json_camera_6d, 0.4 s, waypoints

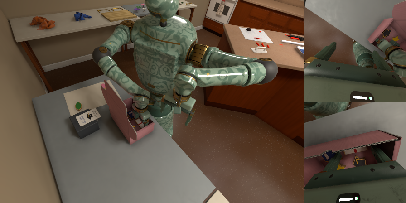R -70 119 862, -9 67 73, 60 62 -50, 90. L 98 63 645, -8 68 73, -85 -43 30, 110. Base. Camera 755, 8 -68 -73
{"right": {"position": [-0.070, 0.119, 0.862], "rotation": [0.795, -0.396, 0.459, 0.600, 0.624, -0.501], "gripper": 0.090}, "left": {"position": [0.098, 0.063, 0.645], "rotation": [-0.516, 0.597, -0.614, -0.852, -0.429, 0.299], "gripper": 0.110}, "base": [0.000, 0.000, 0.000]}

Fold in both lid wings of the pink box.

{"right": {"position": [-0.062, 0.054, 0.792], "rotation": [0.796, -0.395, 0.459, 0.600, 0.623, -0.502], "gripper": 0.090}, "left": {"position": [0.098, 0.063, 0.645], "rotation": [-0.516, 0.597, -0.614, -0.852, -0.429, 0.299], "gripper": 0.110}, "base": [0.000, 0.000, 0.000]}
